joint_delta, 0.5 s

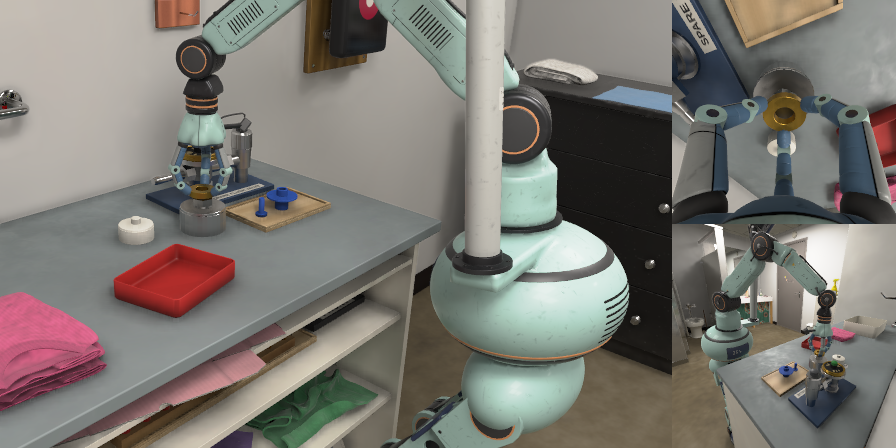R joints -23 36 88 -4 50 -104, 497 221 89, -1 0 -100, -63 77 1, 44, tips 0 -30 146, 25 15 146, -27 15 146. Torso joints 268. Base. Camera -522 1158 607, 55 -74 -39, -79 -61 7

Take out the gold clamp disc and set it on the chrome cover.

R501505501501494499510t500494500i505503501m495503500 B500500500
